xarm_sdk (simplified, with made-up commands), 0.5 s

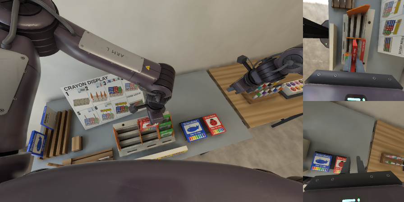R 512 -400 290, 39 0 -92, 52 -82 22, 18. L 363 -1 236, -3 12 -99, 97 26 0, 12. Base. Head 0 57. Camera 126 -5 774, 54 0 -84, 0 -100 0
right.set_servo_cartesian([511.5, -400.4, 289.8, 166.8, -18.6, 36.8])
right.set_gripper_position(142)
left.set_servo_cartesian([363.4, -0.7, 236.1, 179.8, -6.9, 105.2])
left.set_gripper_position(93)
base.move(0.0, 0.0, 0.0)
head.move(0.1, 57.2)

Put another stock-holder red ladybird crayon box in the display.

right.set_servo_cartesian([511.4, -398.5, 290.5, 166.7, -18.5, 36.8])
left.set_servo_cartesian([358.8, 14.6, 185.7, 179.7, -0.3, 105.2])
left.set_gripper_position(1)
